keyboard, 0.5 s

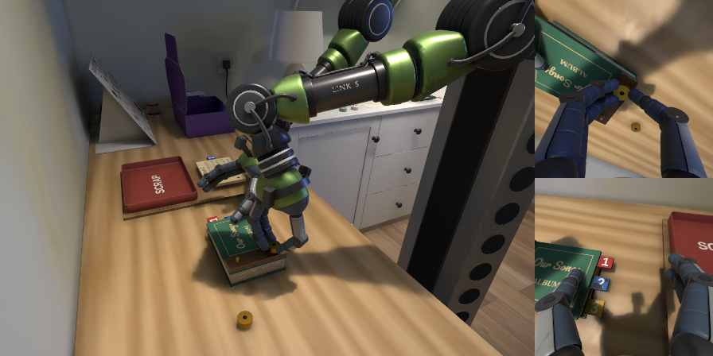R -97 371 588, -69 56 -46, -60 -9 80, 119, tips 0 -69 146, 12 68 147, -12 68 147. L 20 365 433, -7 100 5, 77 8 -63, 11, tips 0 14 143, 12 -15 146, -12 -13 145. Base. Camera 423, 1 47 88, 100 -2 0

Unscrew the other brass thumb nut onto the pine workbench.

R> x3 L> w3 q55 x11
